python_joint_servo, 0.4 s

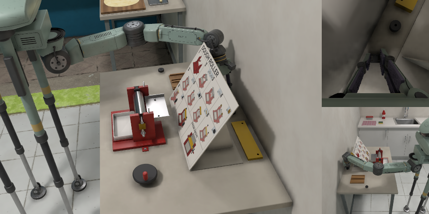R joints -19 94 89 54 -105 -72 -149, 937 -178 26, 18 -37 -91, -90 -44 0, 23. Torso joints 605. Base. Camera 532 -1299 889, 8 78 -62, 99 -14 -5
arm.servo_j([-0.337, 1.643, 1.557, 0.936, -1.833, -1.261, -2.602])
arm.gripper.move(0.023)
torso.move(0.605)
base.move(0.000, 0.000, 0.000)

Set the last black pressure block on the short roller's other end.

arm.servo_j([-0.341, 1.657, 1.547, 0.941, -1.836, -1.276, -2.607])
arm.gripper.move(0.012)
